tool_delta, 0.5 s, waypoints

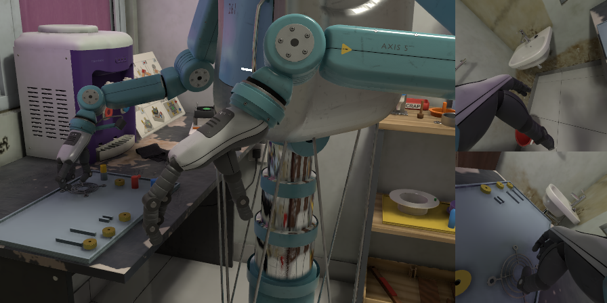R -368 432 1033, 0 100 0, -37 1 -93, 24, tips 16 20 107, 16 73 107, 6 44 74. L -27 241 483, 0 100 0, 90 0 43, 96, tips 15 12 123, 21 -106 124, 4 -106 125. Base. Camera 1163, 1 31 95, 100 -2 0

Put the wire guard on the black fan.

R500500510500500500497t500502500i500499500m501499500 B500500500
